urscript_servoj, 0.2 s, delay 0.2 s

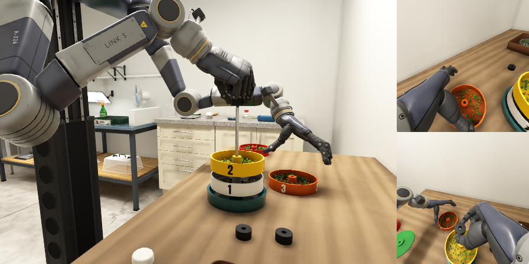R joints 38 34 -67 113 30 -72 58, 473 -2 252, 0 59 -81, 100 0 0, 14, tips 15 26 124, 15 65 125, 7 45 63, -10 43 56, -22 42 50. L joints 16 33 -14 58 47 -66 -21, 597 137 80, -14 -45 -88, -95 31 0, 96, tips 15 37 106, 21 -130 107, 4 -130 108, -12 -131 104, -31 -125 83. Torso joints 724. Base. Camera 605 -563 268, -38 91 -16, 92 38 -1
servoj([0.6622, 0.5914, -1.1699, 1.9749, 0.5227, -1.2646, 1.0138]) # right
rq_move(217) # right
set_thumb([0.015, 0.026, 0.124]) # right
set_index([0.015, 0.065, 0.125]) # right
set_middle([0.007, 0.045, 0.063]) # right
set_ring([-0.010, 0.043, 0.056]) # right
set_little([-0.022, 0.042, 0.050]) # right
servoj([0.2857, 0.5816, -0.2438, 1.0201, 0.8155, -1.1562, -0.3689]) # left
rq_move(0) # left
set_thumb([0.015, 0.037, 0.106]) # left
set_index([0.021, -0.130, 0.107]) # left
set_middle([0.004, -0.130, 0.108]) # left
set_ring([-0.012, -0.131, 0.104]) # left
set_little([-0.031, -0.125, 0.083]) # left
set_torso([0.724])
set_base([0.000, 0.000, 0.0000])

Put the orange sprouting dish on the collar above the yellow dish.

servoj([0.6806, 0.5589, -1.1893, 1.9680, 0.5032, -1.2426, 0.9927]) # right
rq_move(255) # right
set_thumb([0.016, 0.040, 0.121]) # right
set_index([0.017, 0.051, 0.121]) # right
set_ring([-0.010, 0.044, 0.055]) # right
set_little([-0.021, 0.042, 0.050]) # right
set_ring([-0.013, -0.131, 0.104]) # left
set_base([0.000, 0.000, -0.0002])
